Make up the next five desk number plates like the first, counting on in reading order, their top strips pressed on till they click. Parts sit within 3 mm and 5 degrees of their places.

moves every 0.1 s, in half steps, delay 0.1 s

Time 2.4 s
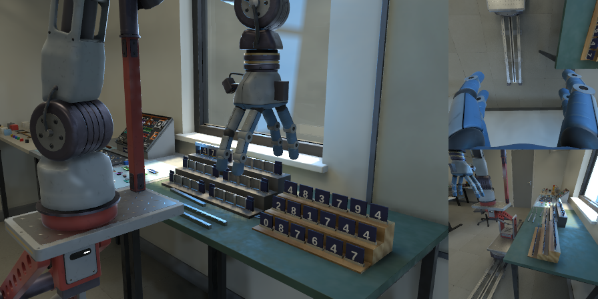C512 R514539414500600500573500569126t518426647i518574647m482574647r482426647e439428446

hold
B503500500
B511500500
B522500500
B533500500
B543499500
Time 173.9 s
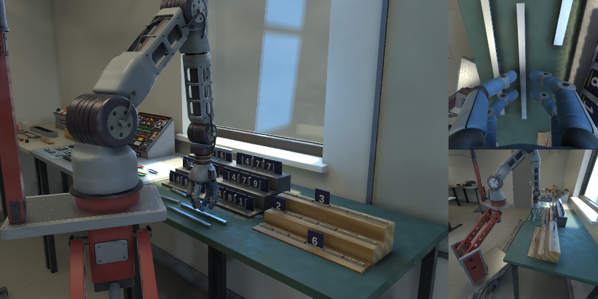C512 R482617564500600500573500568020t518482647i518518647m482518647r482483646e470462547

R496528502
R496536502
R500530500
R500520500
hold
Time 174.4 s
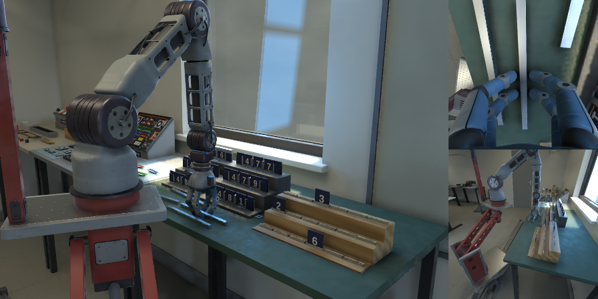C512 R481624564500600500573500568020t518482647i518518647m482518647r482483646e472467551

hold
Rt500502500i500498500m500499500r500501500
R500500500t500505500i500495500m500496500r500504500
R498502499t500505500
Rt500505500i500495500m500495500r500504500
Rt500505500i500495500m500496500r500504500
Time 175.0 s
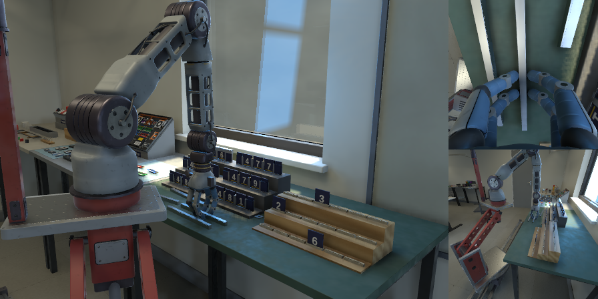C512 R481624564500600500573500568012t518486647i518514647m482515646r482485646e472468551

Rt500503500i500495500m500495500r500504500
R500500500t500500499i500500499m500501500r500504500
R502494501t500509496i500488495m500489495r500511495
R503474502t500518491i500476488m500477488r500522488
R508450507t500524487i500468481m500468481r500529482
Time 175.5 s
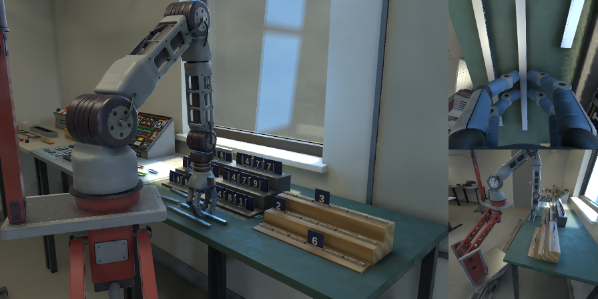C512 R481624564500600500573500568008t518488647i518512646m482513647r482489647e472468551

R528438524t500522488m500469482
R550436544r500528484
R567440559
R570442563502500501500i500469482
R571446564
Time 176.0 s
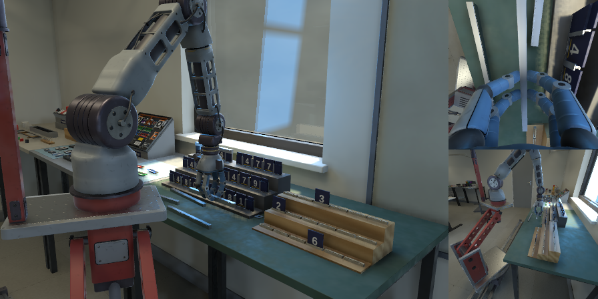C512 R490609572500600500573500568005t518490646i518511646m482511646r482490645e470459543

R570444563503500502500
R571446564
R572446562502500501500
R571448564
R572446562502500501500
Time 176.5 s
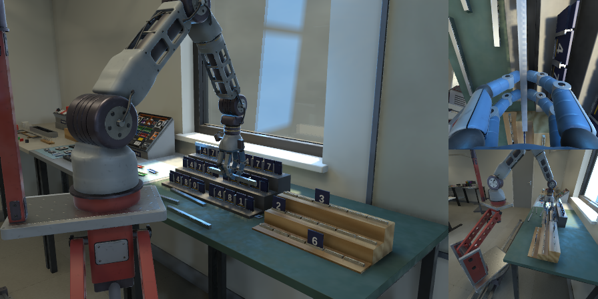C512 R508595588498600502574500568005t518490646i518511646m482511646r482490645e473458541

R572444562
R571446561503500502500
R568452562
R566460558
R550482544
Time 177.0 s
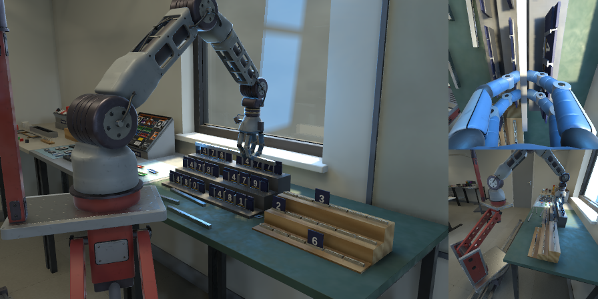C512 R527582603497600503573500568005t518490646i518511646m482511646r482490645e478464543

R532502528502500501500
R515508514
R506504506
R500500500501500498500
hold
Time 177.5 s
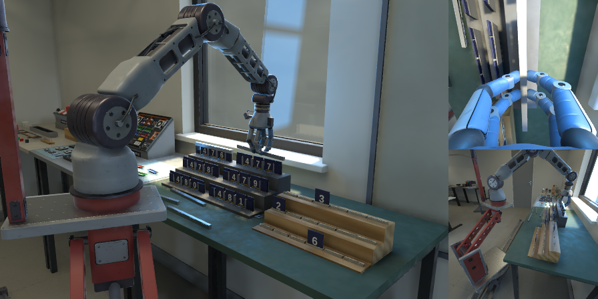C512 R534580610496600504573500568005t518490646i518511646m482511646r482490645e482471546

hold
hold
hold
R499508502
R499514502
R499516502
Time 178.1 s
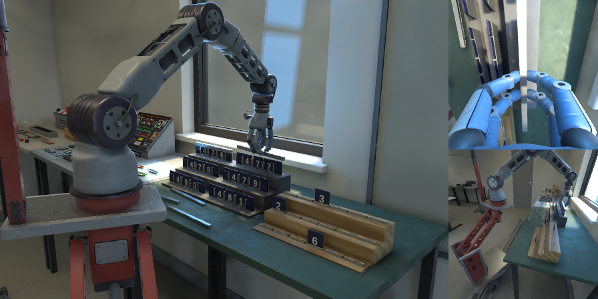C512 R534581610497600504573500568005t518490646i518511646m482511646r482490645e482471546

R499510502
R495506504
R492504509
R493506508497500498500
R498512503496500495500
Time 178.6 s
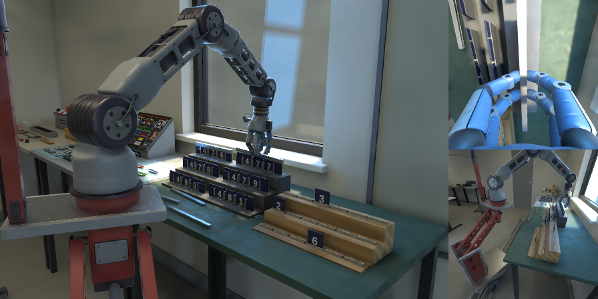C512 R533583611497600504573500568005t518490646i518511646m482511646r482490645e482472547

R499514502496500495500
R501514498496500495500
hold
hold
hold
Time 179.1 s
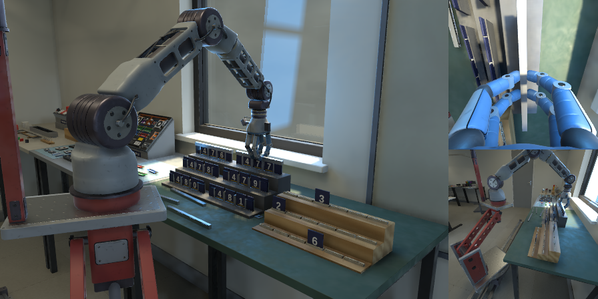C512 R533586611500600500573499568005t518490646i518511646m482511646r482490645e482473549

R500512500
R500520500
R500528500
R498534499
R498534499
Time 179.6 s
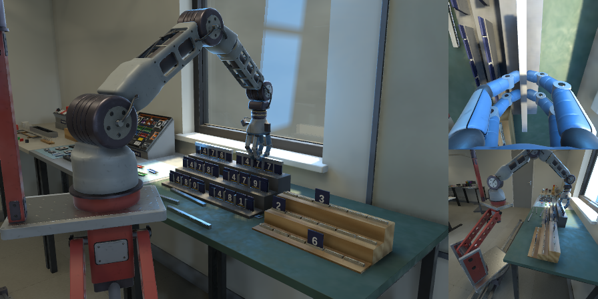C512 R533586611501600501573499568005t518490646i518511645m482511645r482490645e482474549

R498534499
hold
hold
R499518497
R499504497
R499500497
R500496500
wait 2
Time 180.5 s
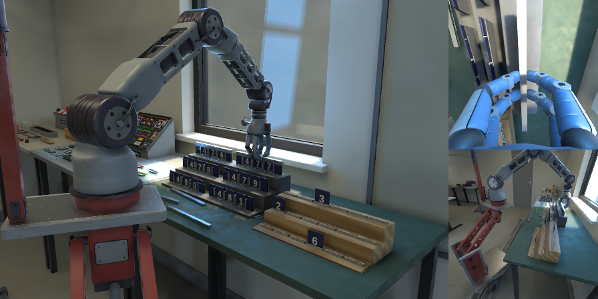C512 R533586611500600500573500568005t518490646i518511646m482511645r482490645e482474549

R499500497t500517492i500476488m500477488r500522489
Rt500506498i500491497m500492497r500508497
Rt500499500i500499500m500500501r500500501
Ri500500499m500500499r500499500
R500498500t500499499i500500499m500500499
R500492500i500500499m500500499r500499499
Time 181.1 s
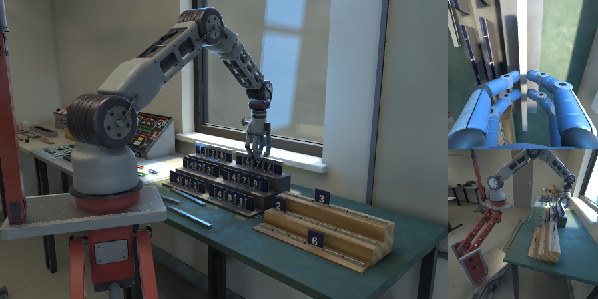C512 R533586611500600501573499568009t519488646i518513646m482513646r482488646e482473549

R496476500t500497500i500502500m500502500r500497500
R487464499t500497500i500503499m500503499r500496499
R453468500500498500500r500498500
R421484499t500498500i500502500m500501500r500498500
R401508499500496500500t500498501m500501501r500498501
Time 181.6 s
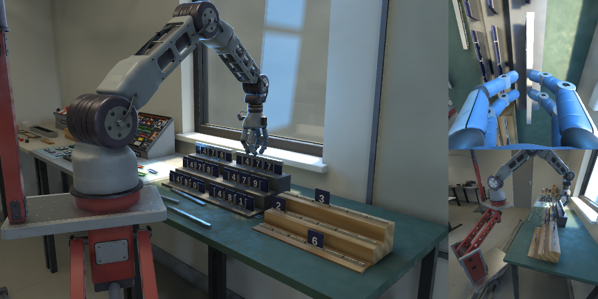C512 R527580611500600500573499568015t519485646i518516645m482516645r482485645e479469547

R399528498t500498501i500501501m500501501
R396542498499496502500i500501501m500501501r500498501
R396542498
R396544498500496500500
R397542497500496500500
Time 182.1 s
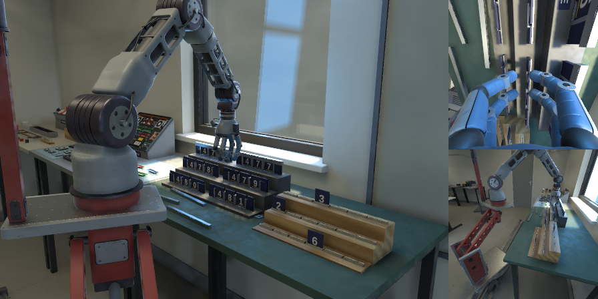C512 R501588611500600500571500570019t519483647i518518647m482518646r482483646e467462549

R397542497
R396542498499498502500
R396542498499496502500
R398542499
R399542498500496500500
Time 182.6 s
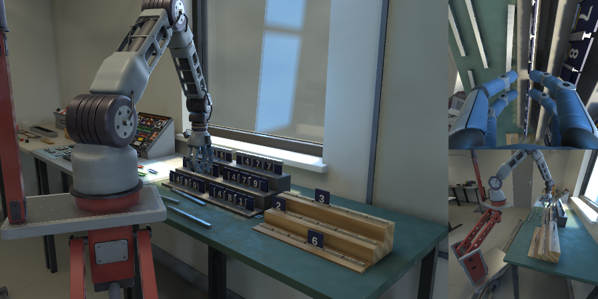C512 R475599611500600500569500573019t519483647i518518647m482518647r482483646e455462555

R396544498
R396544498500496500500
R397544497
R403540498502496501500
R410540498
